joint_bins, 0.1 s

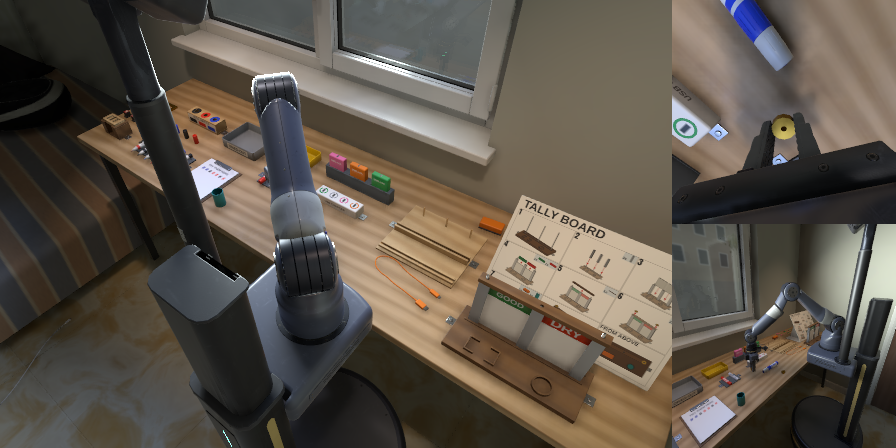R joints -50 63 69 0 48 -17, 410 412 829, 0 0 -100, -92 39 0, 26. Torso joints 554. Base. Camera -342 -417 1792, 54 45 -71, 61 -79 -4

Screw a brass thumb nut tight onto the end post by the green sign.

130 119 135 128 131 126 0 128 128 128 128
